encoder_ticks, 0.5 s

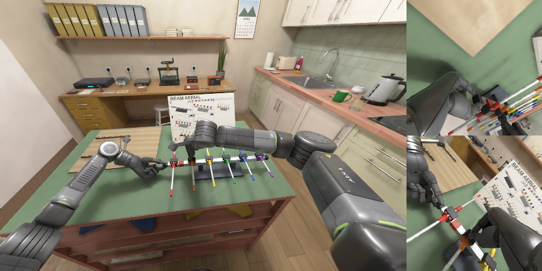R joints 81 31 -82 105 -130 75 -119, 514 -54 108, 1 0 -100, 97 24 1, 0, tips 8 52 120, 19 42 121, 6 46 64, -10 43 56, -22 42 51. L joints 52 27 -42 66 99 -85 102, 529 75 67, -16 -99 0, 0 0 100, 5, tips 16 -33 124, 15 -61 125, 7 -45 63, -10 -43 56, -22 -42 51. Torso joints 311. Base. Head -12 36. Camera 91 -15 556, 77 -17 -61, -21 -98 1
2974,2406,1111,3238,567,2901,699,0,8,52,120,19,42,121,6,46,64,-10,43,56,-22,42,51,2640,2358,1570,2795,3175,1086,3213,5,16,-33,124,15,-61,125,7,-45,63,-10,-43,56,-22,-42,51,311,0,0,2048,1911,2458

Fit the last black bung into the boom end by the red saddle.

2969,2407,1107,3235,565,2899,698,0,17,60,117,19,37,119,7,45,63,-10,43,56,-22,42,51,2639,2357,1570,2797,3176,1086,3213,10,16,-29,124,15,-64,125,7,-45,63,-11,-43,56,-22,-42,50,311,0,0,2048,1912,2458
